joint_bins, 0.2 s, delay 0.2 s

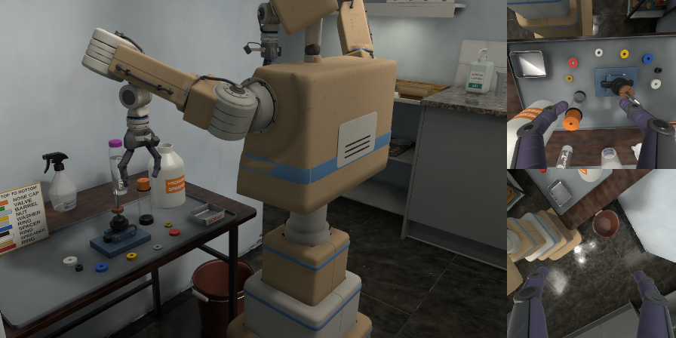R joints 160 22 -137 104 -64 55 -163, 355 -256 401, 0 0 -100, 79 -61 0, 126, tips 0 -74 146, 0 74 147. L joints 115 24 -118 95 -70 19 69, 425 228 191, 1 0 -100, 0 100 0, 78, tips 0 51 146, 0 -43 147. Torso joints 455. Base. Camera -536 884 645, 60 -72 -35, -76 -64 2

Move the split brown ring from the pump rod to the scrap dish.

128 128 128 128 128 128 128 255 128 128 128 128 128 128 130 138 123 124 126 128 113 110 128 124 128 128 128 128 128 128 128 128
